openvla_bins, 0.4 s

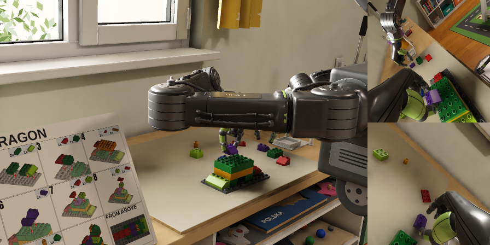R 274 52 1648, -5 96 28, -76 -22 61, 20, tips 15 22 124, 15 71 126, 7 44 74, -10 40 66, -21 39 59. L 131 66 1374, -6 95 30, -74 16 -66, 15, tips 15 -26 125, 15 -68 125, 6 -45 63, -10 -42 56, -22 -41 51. Base. Camera 558, 6 -96 -28

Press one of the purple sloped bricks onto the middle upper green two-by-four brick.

126 147 134 129 127 127 53 128 128 128 128 128 128 128 128 128 128 128 128 128 128 128 129 136 130 127 130 127 1 128 128 128 128 128 128 128 128 128 128 128 128 128 128 128 128 128 128
